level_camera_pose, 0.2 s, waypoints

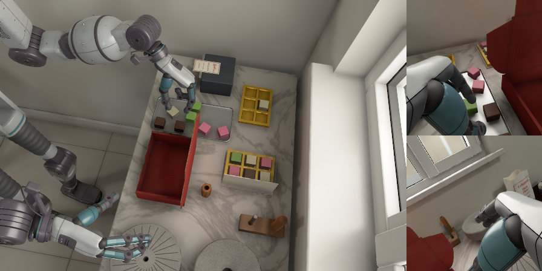R -143 820 188, 71 50 50, 62 -11 -78, 119, tips 21 -14 152, 30 130 154, 6 130 155. L -38 920 575, -6 91 -41, -99 0 14, 22, tips 21 -28 154, 22 -88 155, 9 -55 93. Base. Camera 1792, 4 89 46, 100 -5 0
R464705297571550550562489422119t500500500i500500500m500500500 L490730394494591459401500514022t500500500i500500500m500500500 B500500500

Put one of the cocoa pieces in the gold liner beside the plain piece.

L490730394494591458401500515022
